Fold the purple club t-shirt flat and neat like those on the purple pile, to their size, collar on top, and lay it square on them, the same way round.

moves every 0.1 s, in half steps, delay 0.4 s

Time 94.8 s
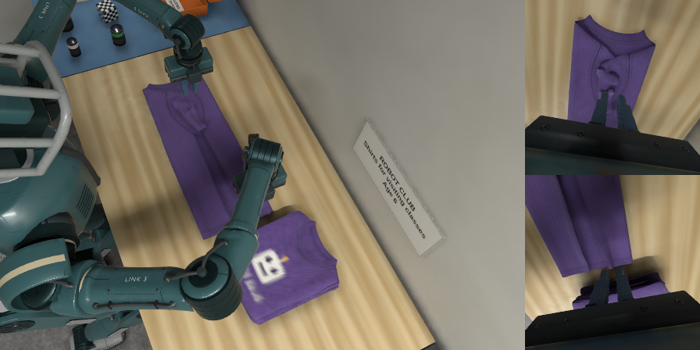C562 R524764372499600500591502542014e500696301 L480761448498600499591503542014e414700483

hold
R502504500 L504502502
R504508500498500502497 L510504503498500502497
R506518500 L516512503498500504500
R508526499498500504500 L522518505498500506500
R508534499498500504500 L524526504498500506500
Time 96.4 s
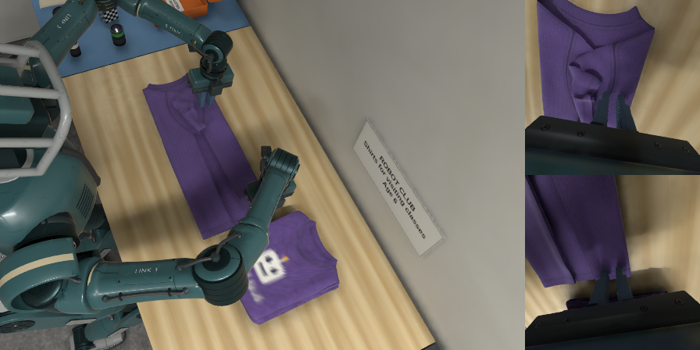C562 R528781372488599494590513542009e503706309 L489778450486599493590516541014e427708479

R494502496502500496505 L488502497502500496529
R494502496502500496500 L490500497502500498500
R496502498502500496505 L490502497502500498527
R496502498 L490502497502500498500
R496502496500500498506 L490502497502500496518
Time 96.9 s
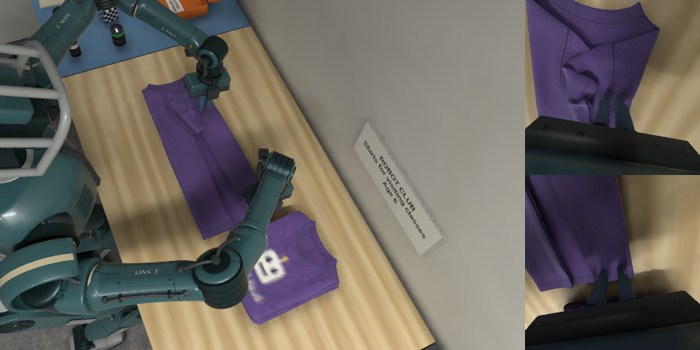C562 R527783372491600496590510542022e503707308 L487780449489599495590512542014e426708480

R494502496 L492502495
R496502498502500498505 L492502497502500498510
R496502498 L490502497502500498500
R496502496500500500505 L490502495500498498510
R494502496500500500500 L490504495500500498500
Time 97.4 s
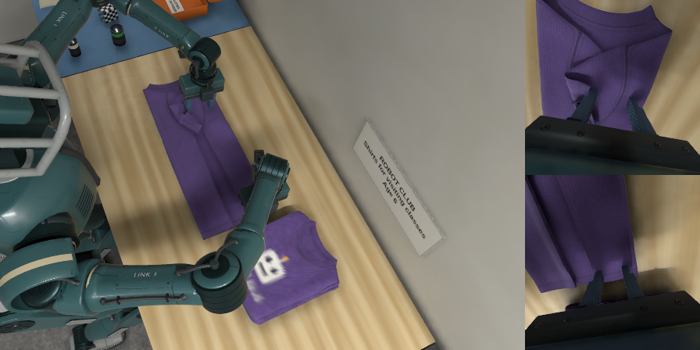C562 R526783371494600497590506542034e503706306 L485780448492600496590508542054e423708481

R494502498500500500505 L490502497500500498510
R494502498500500500500 L490502497
R496502498500500500505 L490502497500500500510
R496502496 L490502495
R496502496500500500506 L490502495502500500510
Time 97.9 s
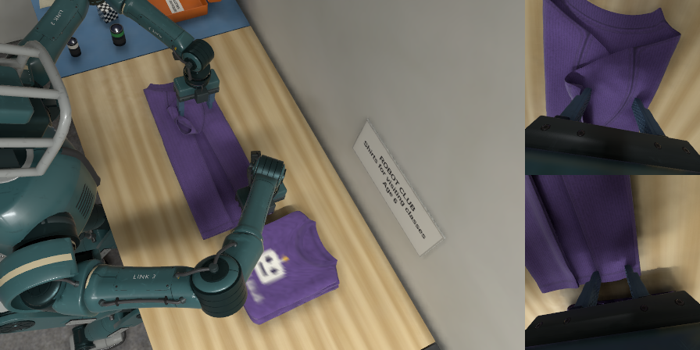C562 R524783370496600498590505542048e503705304 L482780447495600497591505542077e421707482

R494502496 L490502495
R496502496500500498505 L490502497500500500510
R496502498 L490502497
R496500498 L492500497500500498500
R496498498 L494494496503500492500
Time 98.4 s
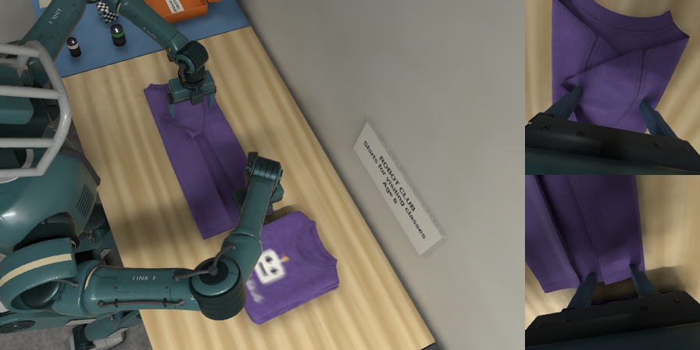C562 R523783370496600498590504542060e503705303 L479780446496600498591504542101e419707483

R498492498 L494488496507500486500
R500484500 L490486495509500481500
R500478500 L482488493507500484500e472486506
R500472500 L475492492505500486500
R500468500 L471494492505500490500
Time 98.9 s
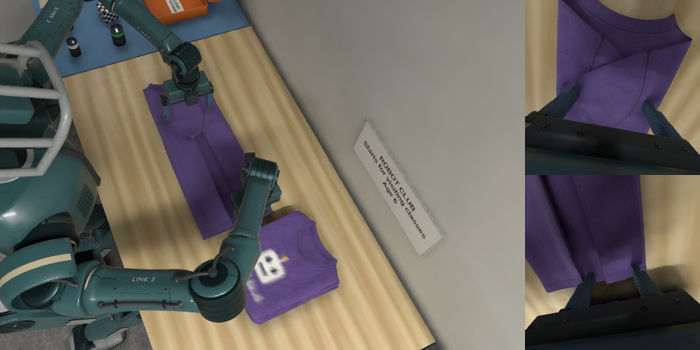C562 R522782369497600498590504542064e502704302 L477780445501600500591499542110e416707484

R500468502 L467496492
R500470502 L469494490
R500470500e494482498 L473484492
R500470500e492480499 L480474493
R500472500 L490466497496500504500
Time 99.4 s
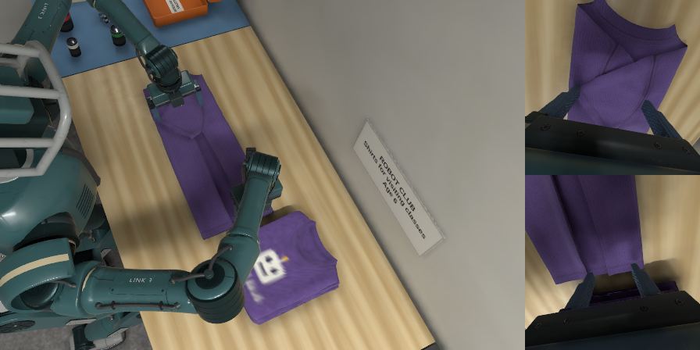C562 R522775369497600498591504542064e501701301 L471777443514599506590485541110e409704486

R500474500 L498460500495500510500
R500482500 L506458502495500512500
R500490500 L508462503495500512500
R500494500 L506476504
hold
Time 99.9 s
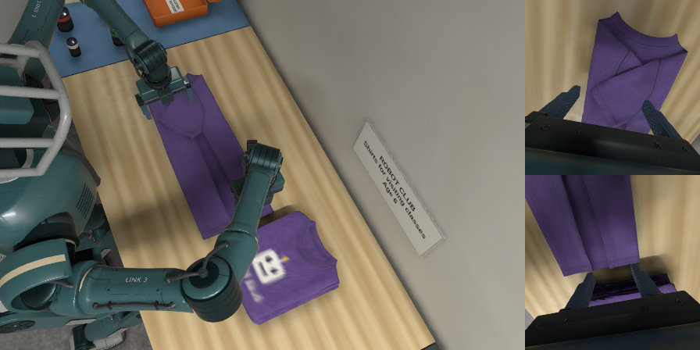C562 R522767369497600498591504542064e500697300 L466771441512599505590487542110e404703487

R500500500
hold
hold
hold
R498500502
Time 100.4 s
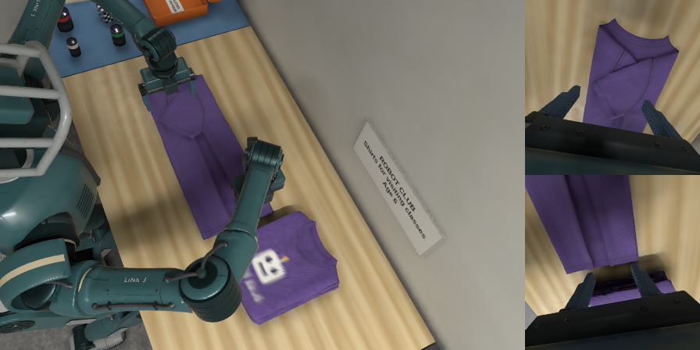C562 R522765369497600498591504542064e499696300 L467764442505600502591494542110e405701486

R498500504 B500498500
R495500510 B500495500
R495500512 B501492500
R493500516 B501490500
R491500521 B501489500
R489500523 B501488500
R488500525 B501486500
R488502527 B501485500
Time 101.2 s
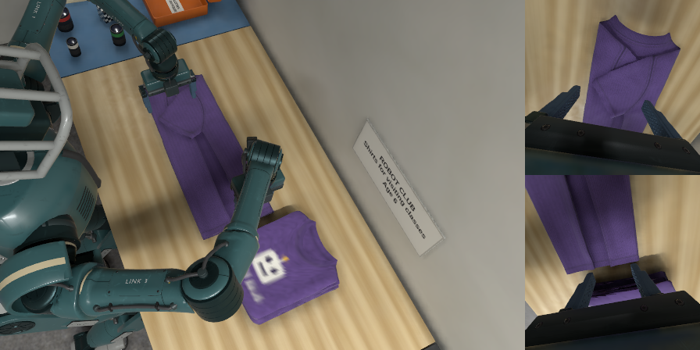C562 R521765369497600498591504542064e500696300 L468764440505600502591494542110e406701484

R488500527 B501484500
R486500527 B501484500
R488500527 B501485500
R488500527 B501486500
R489500523 B501488500
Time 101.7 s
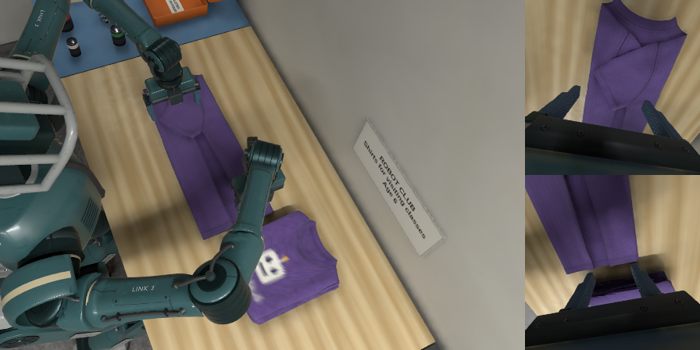C562 R522765369497600498591504542064e503696299 L471764434505600502591494542110e409701478

R489500519 B500489500
R493500516 B500491500
R495500512 B500493500
R497500508 B501495500
R498500504
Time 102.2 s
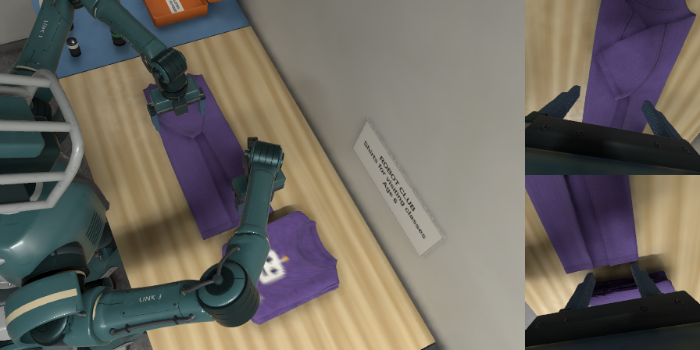C562 R522765369497600498591504542064e507696298 L474764427505600502591494542110e412701471

hold
L500500500
hold
R500500500
hold
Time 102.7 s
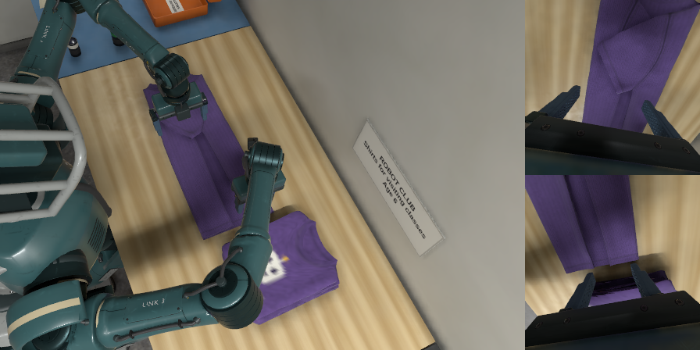C562 R522765369497600498591504542064e508696298 L476764423505600502591494542110e414701468

hold
R496500498500504500497 L504500502500504500493
R492500497502510500495 L508498503498508500485
R486498495504518498500 L514498503496516502500
R479498491504526498497 L520498505496522502488
R471500490506532498500 L530496506496528502500
R465500488506536496500 L538494505494532504493
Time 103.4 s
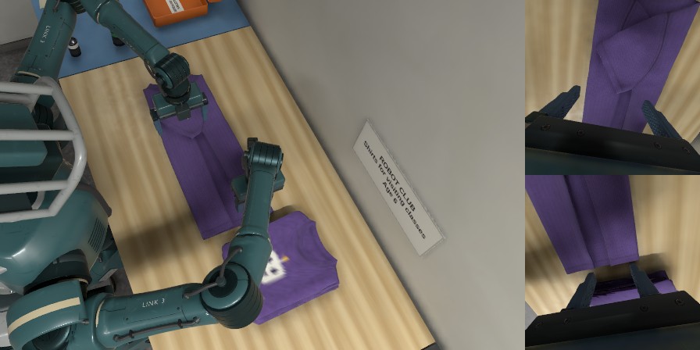C562 R521765369497600498591504540059e508696298 L476764424505600502591494540105e414701468

R461498487506538496500 L544494499494534504500
R459498485506538496495 L552494497494536502493
R461500485506538498500 L557496488494536502500
R463502486506538498497 L561496480494534502493
R465504488506538498500 L560498472494534504500
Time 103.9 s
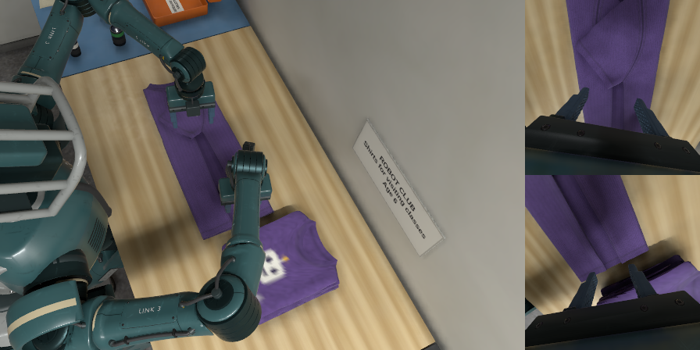C562 R514765366500600504599499514056e507693292 L484763425502600496598499517081e418702467

R469506488508538495500e483472491 L558498466494534504493e564500462
R473506490508538495500 L555500458494536502500e561500458
R475506492506538496495 L553500454494536502493
R477508491506538498500 L549504451494534502500
R482510493506538498497 L547504447494534502493
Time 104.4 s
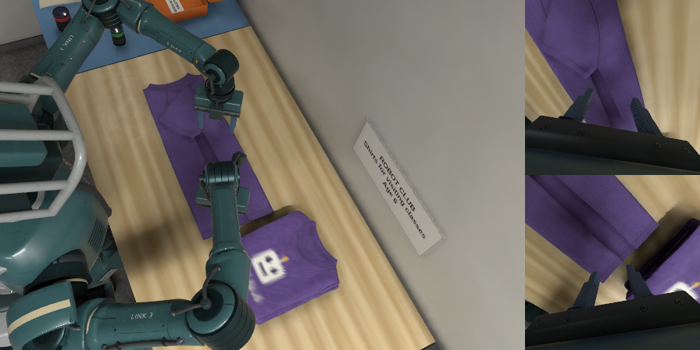C562 R504765363506599509598497479048e503687287 L499762420496600491599503484063e433703460

R486512493506538496500 L544506443494534502500
R488512495506538496500 L544508441494534502493
R490512497508538495500 L540508441494534502500
R494514496508538495500 L536508441494536502500
R498514498508538497500 L532510444494534502500
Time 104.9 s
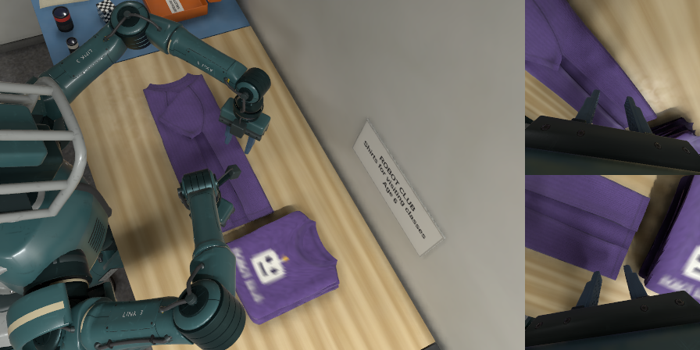C562 R498767361513598512584496446040e499680287 L513762407489599488588504453046e450705448

R500514498506538498497e487484523 L528512444494534504500
R502512500506534496500 L527514446494534504500
R502508500506528496500 L523514450494534502500
R502506500504520498500 L519516455494532502500
R502504500502514500500 L515516461494526502500
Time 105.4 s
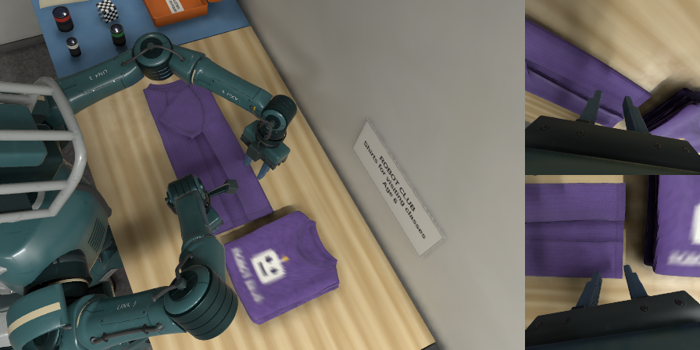C562 R496771360520597513560498420040e496676290 L523765391482598487568503427039e463710431

L510518467496518500500
R500500500 L508516475498510500500
L505514484500504500500
L503512490
L502510494
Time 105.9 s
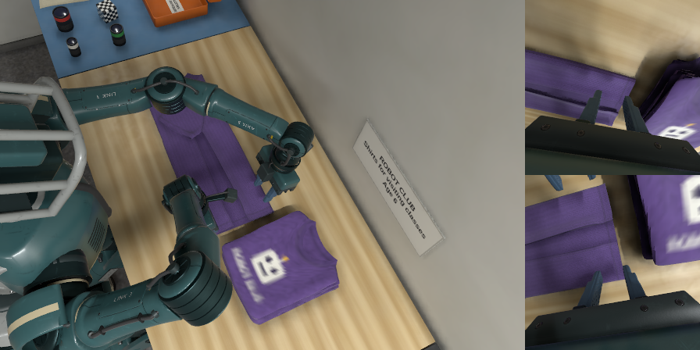C562 R496773360525596512542500409037e494674295 L528769379475596488545500411039e471716413

L500510496
hold
L500504500
hold
hold
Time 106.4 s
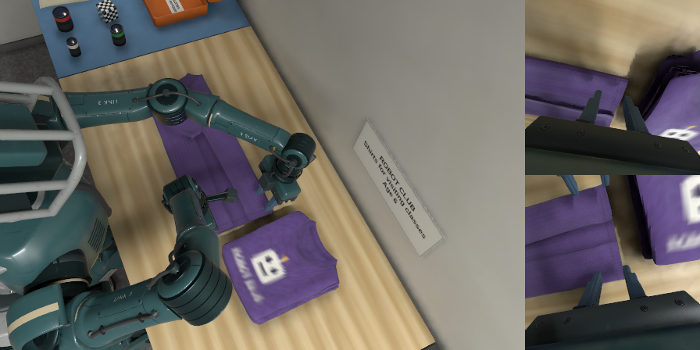C562 R496773360525596512542500409037e494674295 L529772375475596488542500409039e472719407

hold
R500504500 L500502500
R500508500 L500506500
R498514502 L500512500
R498520502 L500518500
R498526502 L500522502
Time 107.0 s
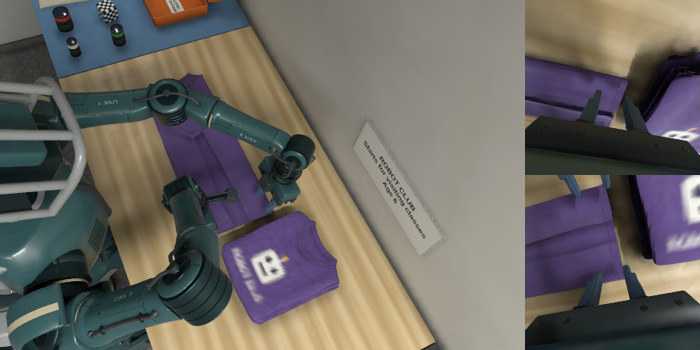C562 R496773360525596512542500409037e494674295 L529773375475596488542500409039e472719408

R498528502 L500524502
R498528502 L500522500
R498524502 L500520500
R498516502 L500514500
R498510500 L498508500
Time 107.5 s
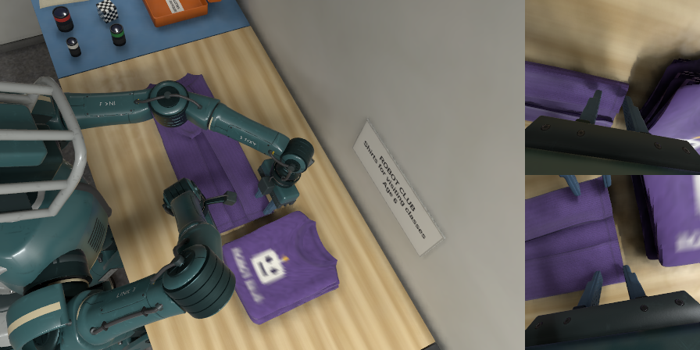C562 R496778360525596512542500409037e495675298 L529777375475596488542500409039e472721408

R500506500 L500506500
R500506500500500500500
hold
hold
R498506502500500500496 L498506502500500500495
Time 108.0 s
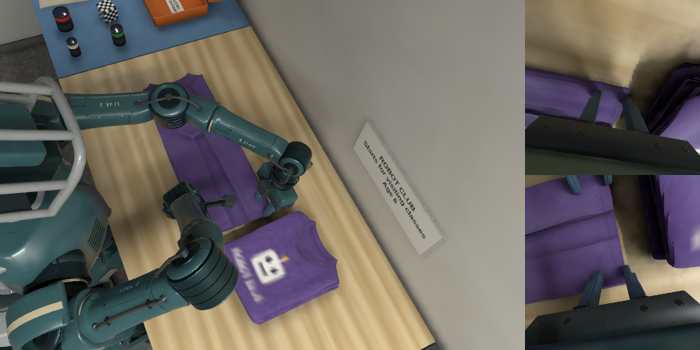C562 R495782361525596512542500409037e496678301 L529780375475596488542500409039e472723408

R498506504500500500491 L498506504500500500490
R498506506 L496506506
R498506504500500502495 L496506506500500502495
R498506506 L497506508
R498506506500500500495 L498506506502500500495
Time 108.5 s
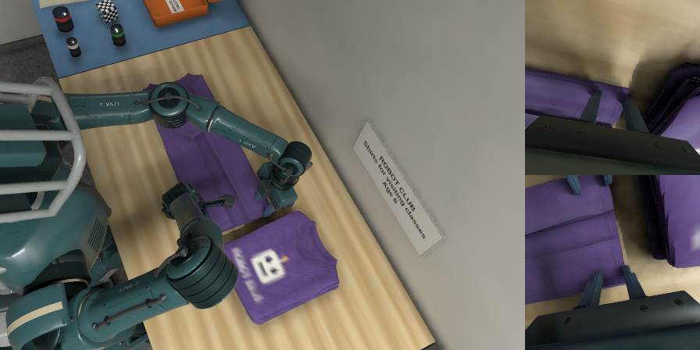C562 R495782361526596512542500409033e496678302 L529781375476596488542499409034e472723408

R496506506 L499504508502500500500
R496506504500500502495 L496506506500500502494
R496506506 L496506506
R496506506500500502495 L496504506500500500496
R496506506500500500500 L497504508
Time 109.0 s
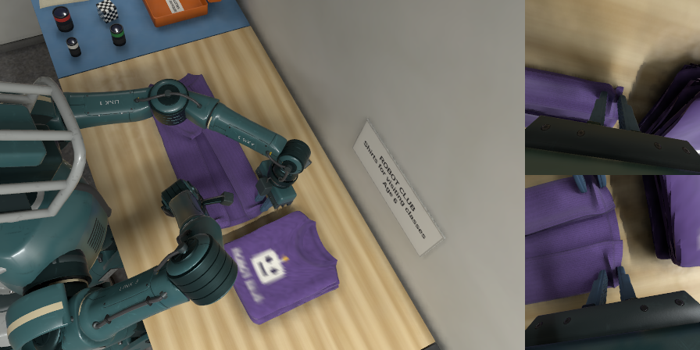C562 R495782362526596512542500409019e496678303 L528781376476596488542500409020e472723410

R498506504500500500497 L498506506500500500497
hold
R500506502 L500504502500500502503
L500504502502500502497
R498506502500500502497 L500506502500500500497
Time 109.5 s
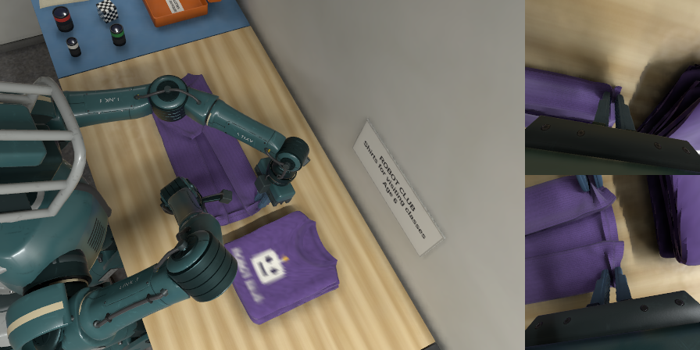C562 R494782364526596512542500409009e496678304 L527781378476596488542499409007e471723413

L500506502500500500500
L498504502500500500503
L498504502500500500495
R500506502500500500500
L500506500
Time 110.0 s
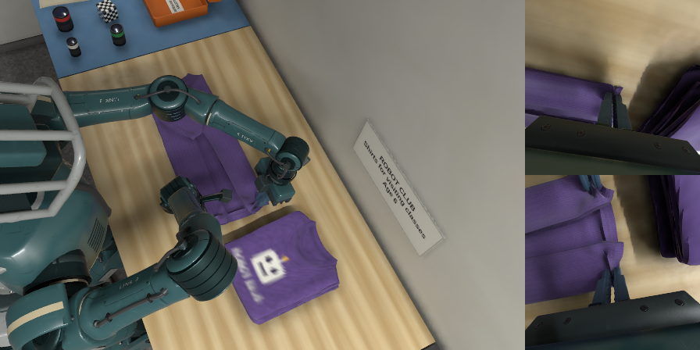C562 R494782364525596512542500409007e496678305 L527781378475596488542499409005e471723413

hold
R500506500
hold
hold
hold
R500502500 L500500500
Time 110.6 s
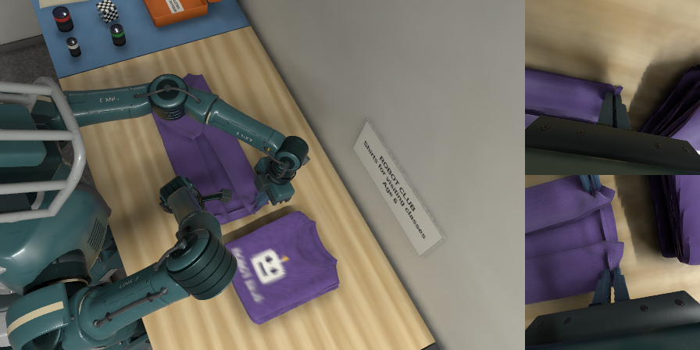C562 R494782364526596512542500409007e496678305 L527781379476596488542499409003e471723413

R500496500 L500496502
R500488502498500500500e490490503 L500488502498500500500
R498478504496500498500 L498476502496500498500
R496468506494500498500 L496466506496500498500
R495462508494500498500 L497462510494500498500
R493458513494500496500 L495458512494500496500e492472527
R491458517494500496500 L493456516494500496500e486470531
R489456519494500498500 L491458519494500496500
